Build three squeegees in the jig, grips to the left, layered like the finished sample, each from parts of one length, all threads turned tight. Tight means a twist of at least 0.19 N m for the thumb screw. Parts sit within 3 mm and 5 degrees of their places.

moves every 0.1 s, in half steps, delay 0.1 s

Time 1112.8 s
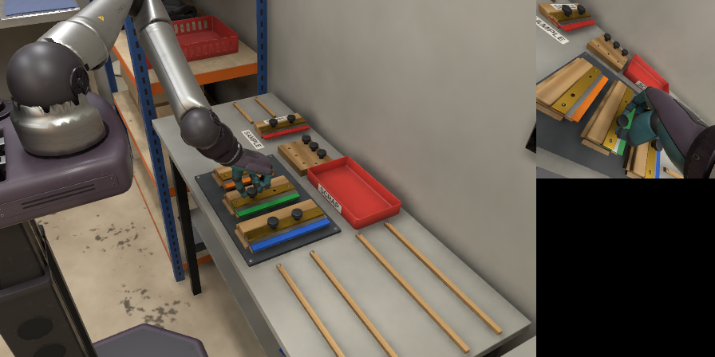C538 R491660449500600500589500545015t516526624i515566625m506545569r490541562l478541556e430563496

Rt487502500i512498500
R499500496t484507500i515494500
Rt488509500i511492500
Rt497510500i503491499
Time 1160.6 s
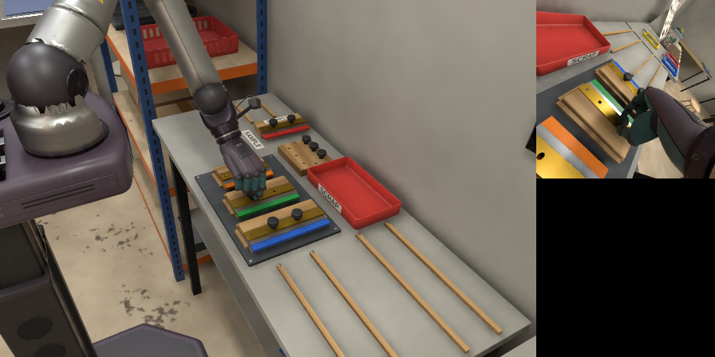C538 R491661448500600500565500424009t514530624i516563625m507545563r490543556l478542551e436530484

R501502497500506500500
hold
R501502497502504499500
Rt516544476i509462479
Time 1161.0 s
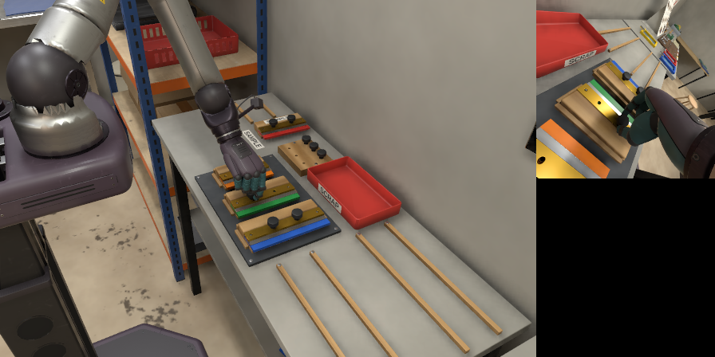C538 R491661448500600500562500422009t514530624i516563625m507545563r490543556l478542551e438529482

R501500497500504500500
R501500497500504500500
hold
hold
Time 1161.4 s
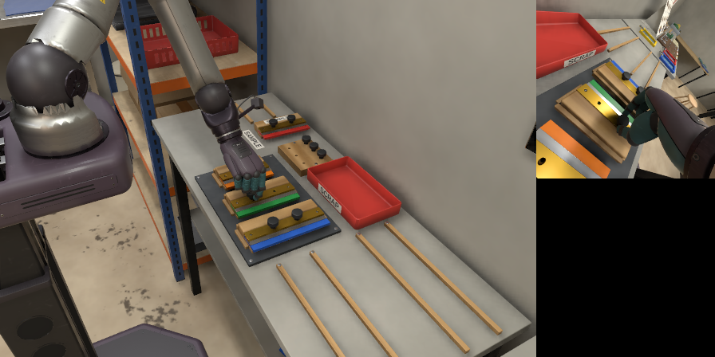C538 R491661448500600500561500421009t514530624i515563625m507545563r490543556l478542551e439529482

Rt509524491i503479492
Rt499500500i500499500
Rt500498500i500502500
Rt501496500i500504500
Rt502491500i500510500m500500502r500499502l500499501
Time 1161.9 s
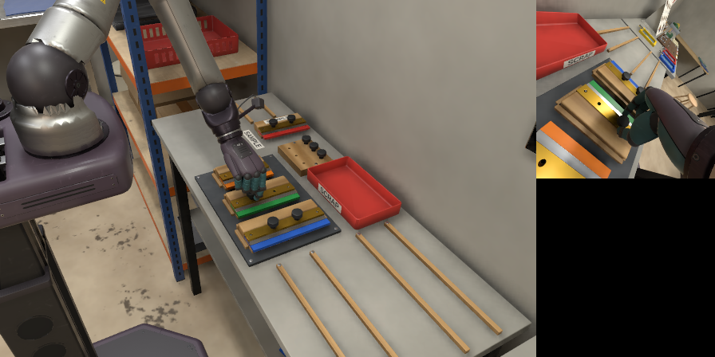C538 R491661448500600500561500421012t512527624i515564625m507545563r490543556l478542551e439529482

Rt503492500i500511500m500497504r500496504l501497503
R499500498t501495500i500505500m500498507r500499505l500499504
Rt501500500m500499507r500499503l500499503
Rt500502500m500501506r500501505l501499506
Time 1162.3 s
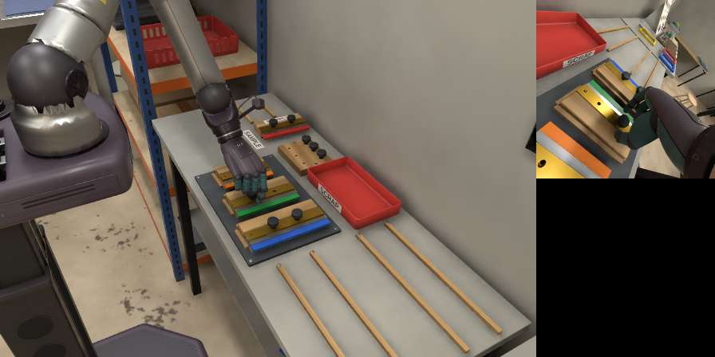C538 R491661448500600500560500420024t515519624i515574625m507542567r490540559l478540553e439529482

Rm500501504
hold
Rm499500502r500500502
hold
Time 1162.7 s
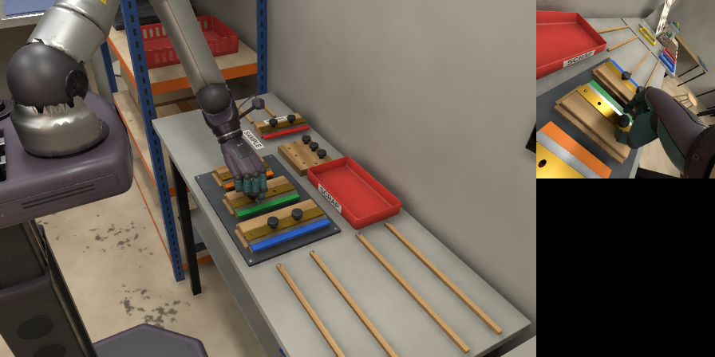C538 R491661448500600500560500420022t515521624i515573625m506543574r490541565l479539559e439529482

Rr500499501
Rr500499501
hold
R503486501
R509464506500498500500
R526452526500484500500
R549458549500460500500
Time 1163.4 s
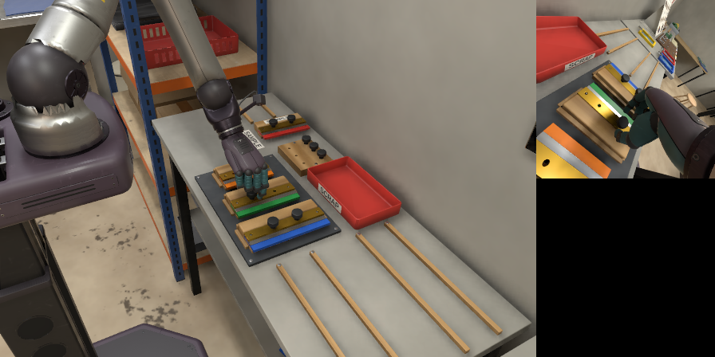C538 R492658449500600500561500421022t515521624i515573625m506543574r490540566l479539559e439527480

R569474570500440500500
R579488577500428500500e483518518
R580496579500424500500e479538533
R581498581502420499500
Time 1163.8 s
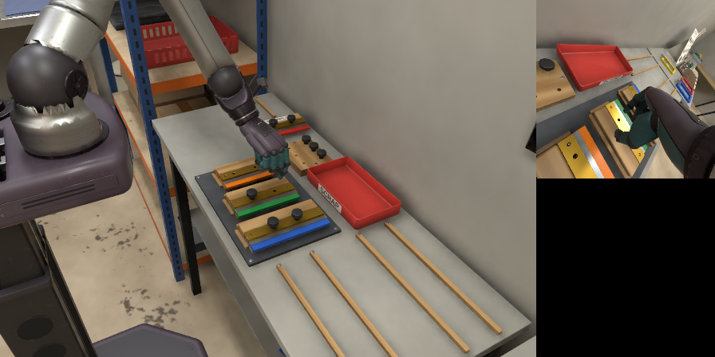C538 R504654461500600500585500447022t515521624i515573625m506543574r490540566l479539559e438524479

R581498581502420499500
R581498581502420499500
R580498582502420499500e477608556
R581498584502420499500e500598540
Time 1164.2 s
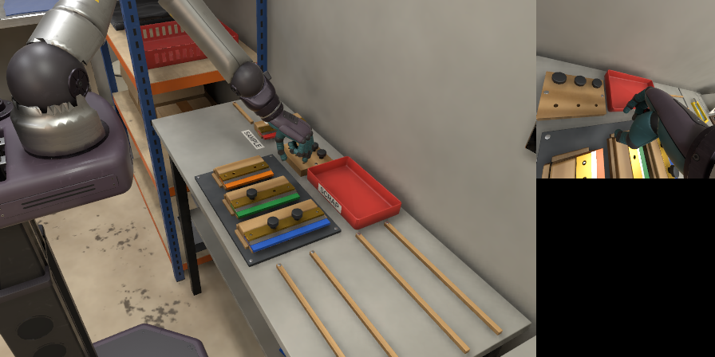C538 R519654475499600500600501493022t515521624i515573625m506543574r490540566l479539559e433535487

R578500580502426499500
R576506572502434499500
R560516559502450499500
R540530539502468499500
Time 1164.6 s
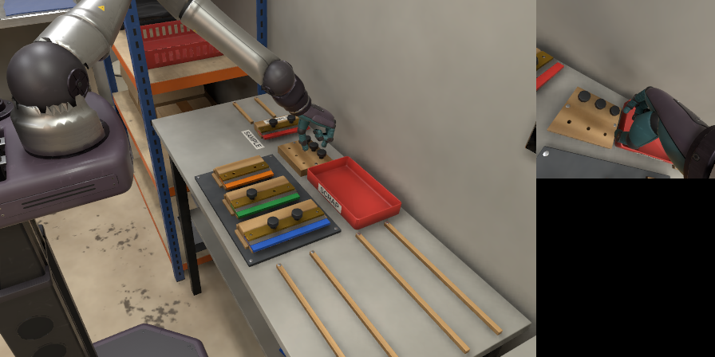C538 R533654490499600499593501536022t515521624i515573625m506543574r490540566l479539559e437550492

R520530520
R509520506
hold
hold
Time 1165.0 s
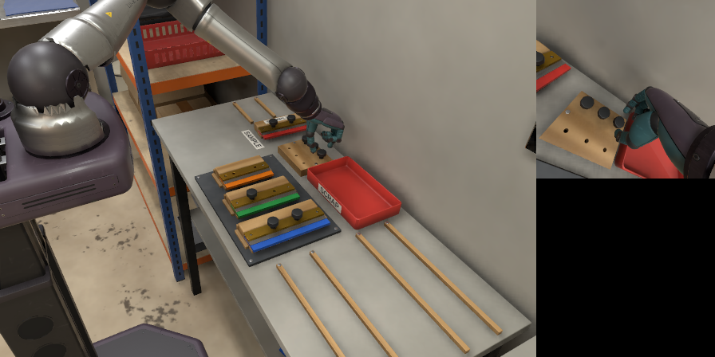C538 R537659494500600499589500545022t515521624i515573625m506543574r490540566l479539559e443556491

hold
R499506498
R502512499
R501518497
R501518497t500504500i500496500
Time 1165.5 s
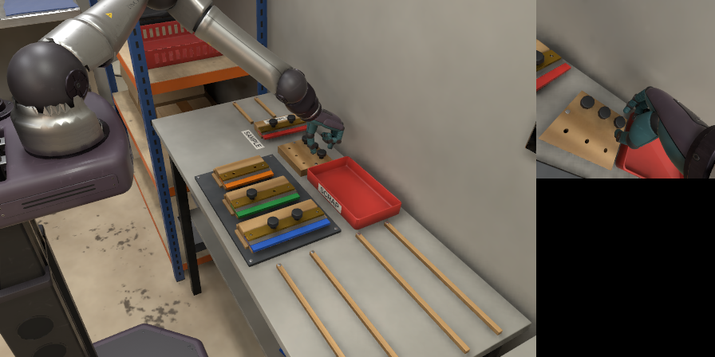C538 R537660494500600500589500545022t515521624i515573625m506543574r490540566l479539559e443557492

R499514496
R501508497t500504500
Rt500504500i500496500
hold
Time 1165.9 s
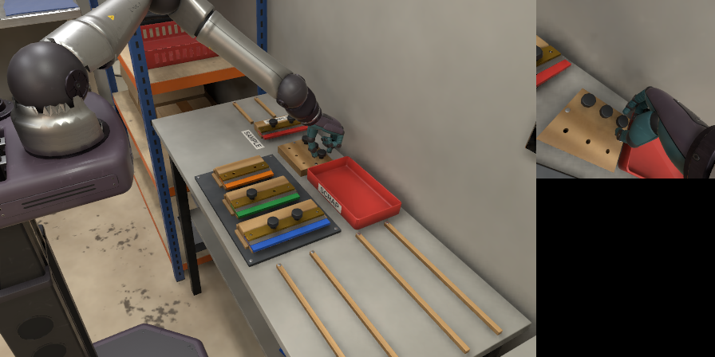C538 R537663494500600500589500545017t515525624i516570625m506543574r490540566l479539559e444560492

Rt500503500i500496500
Rt500504500i500496500
Rt500499500i500496500
Ri500498500
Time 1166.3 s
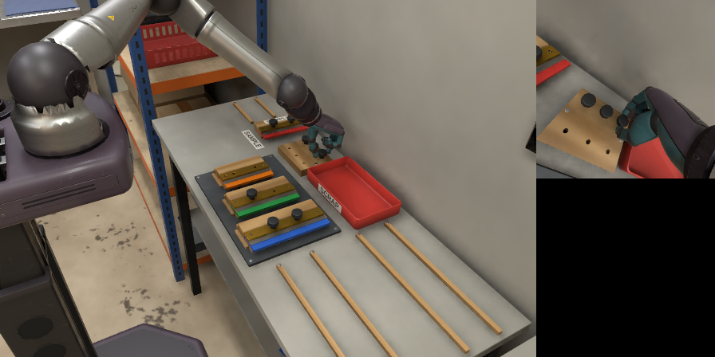C538 R537663494500600500589500545012t515527624i516566625m506543574r490540566l479539559e444560492

Rt500504499i500497499m500501499
Rt500510498i500494498m500500497r500500497l500501498
Rt501513497i501490497l501500497
R498496497t501511497m500500497r500500497
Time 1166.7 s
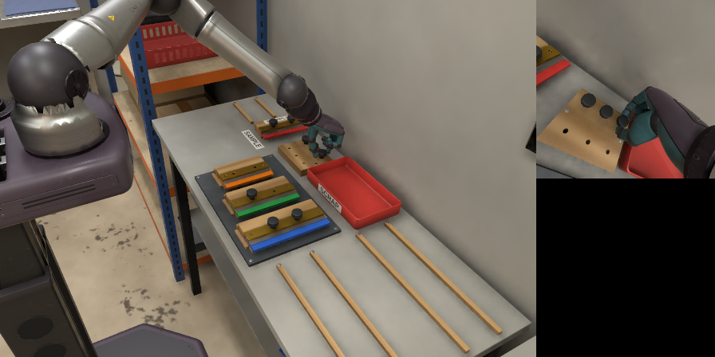C538 R537663494500600500589500545011t515528624i516565625m506544573r490540565l479539559e444560492

R498478497i502489497m500500497r500500497l501500497
R497456495m500500497r500500497
R485436481i501489497m500500497l500500498e477452498
R468432461m500500497r500500497l500500498e468450499
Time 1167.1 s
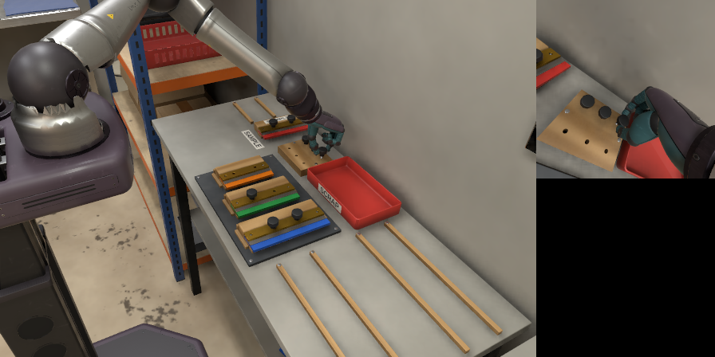C538 R537660494500600500589500545010t515529624i516564625m506543569r490540561l479539555e443557491

R446450435e459458503
R431474416t501510498m500500497r500501497l500501498e463478505
R423492404
R420498402m500500497
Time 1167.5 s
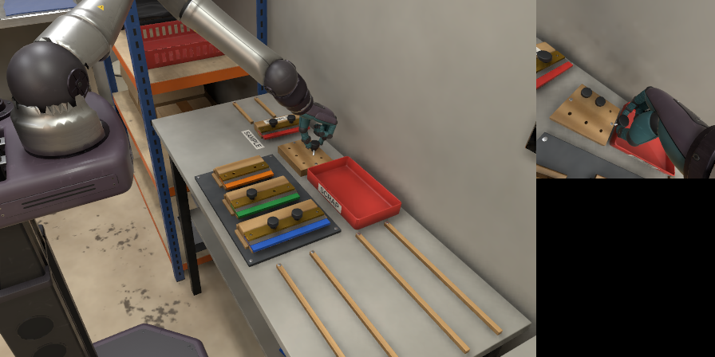C538 R529651484500600500589500545010t515529624i515564625m506543566r490540558l479539553e437550492

R421498401
R421500404m500501498r499501499l500501499
R429500413
R438502423
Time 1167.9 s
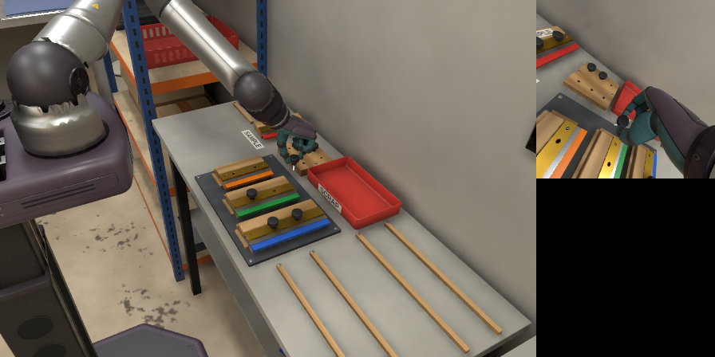C538 R515651467500600500589500545010t515528624i515564625m506544563r490541557l479540552e432550493

R454508440m500501500r500501499l500501499
R466514455
R480512473
R490506488
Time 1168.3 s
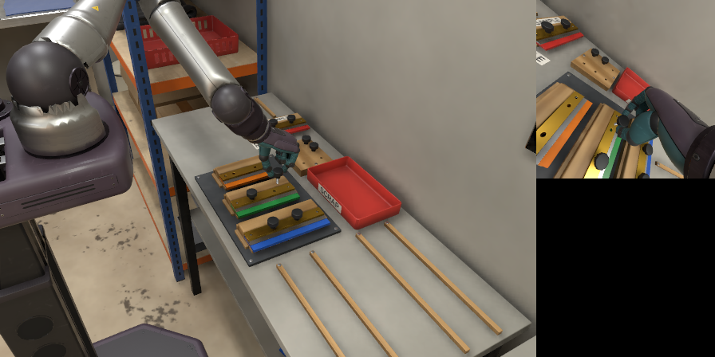C538 R506652456500600500589500545011t515528624i515564625m506545563r490542556l478542551e432553494

hold
hold
hold
R501506497
R501512497
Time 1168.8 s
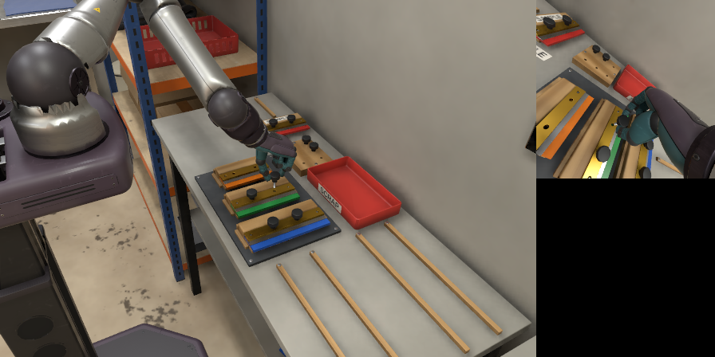C538 R504653455500600500589500545011t515528624i515564625m506545563r490542556l478542551e432554494

R499514498
R499512498
R499512498
R501512497
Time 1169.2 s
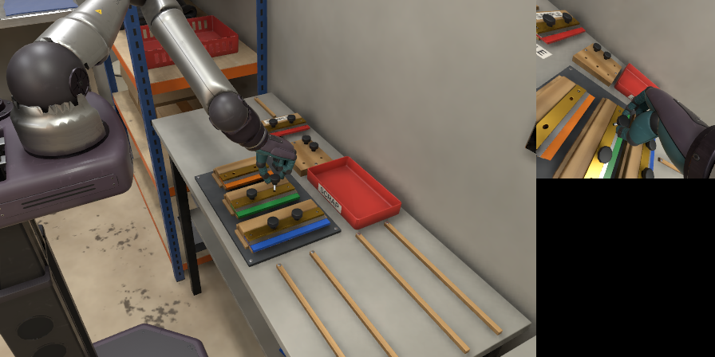C538 R505655455500600500589500545011t515528624i515564625m506545563r490542556l478542551e433556495

R501512497t500511497i502490497r500501500
R499512498
R498514497
R498514497
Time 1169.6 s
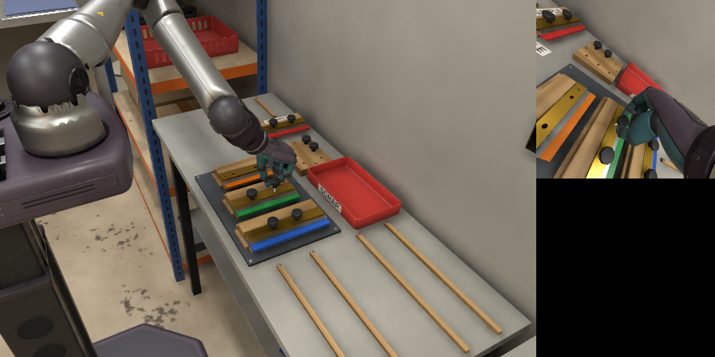C538 R505657455500600500589500545011t515529624i516564625m506545563r490543556l478542551e433558495

R501510497
R501508497
hold
hold
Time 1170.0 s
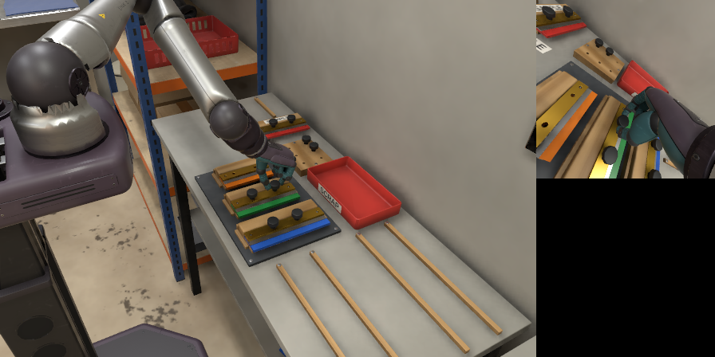C538 R505660455500600500589500545011t514528624i516563625m506545563r490543556l478542550e434561495

hold
Rt501506498i501495498m500500501r500500501l500500501
Rt500496500i500504500m500500502r500499502
Rt498496500i502505500m500500503r500499503l500499502
Rt493498500i507503500l501499502
R499500498t487502500i512498500m500500502r500500502l501499502
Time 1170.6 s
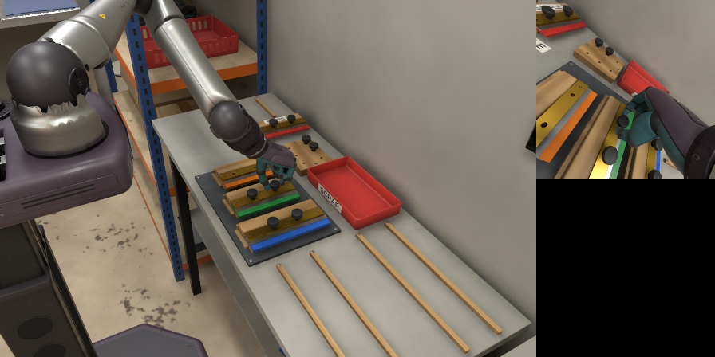C538 R505660455500600500589500545015t514526624i516566625m506545564r490542558l478542552e434561495

Rt485507500i513493500m500500502
Rt490508500i509492500r500500501l500500501
Rt499510500i502491499m500500502r500500501l500500501
Rt507512500i495489498r500500501
